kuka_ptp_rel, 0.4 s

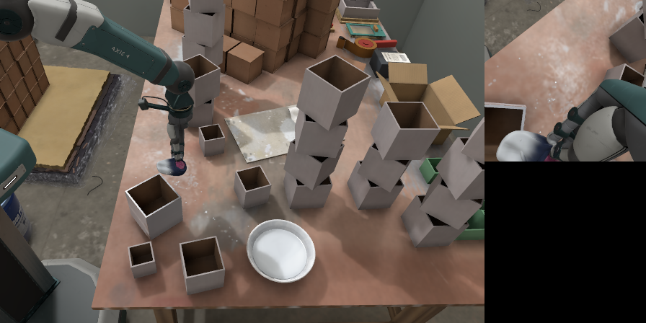R joints -54 44 88 48 -65, 388 408 968, 29 -53 -80, -38 70 -60, 0, tips 12 37 124, 23 45 124, 5 49 126. Torso joints 711. Base. Camera 780 -154 1709, -23 63 -74, 91 42 8

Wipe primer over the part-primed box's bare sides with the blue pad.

PTP_REL {A1 4.75, A2 3.76, A3 -6.66, A4 2.78, A5 23.15}
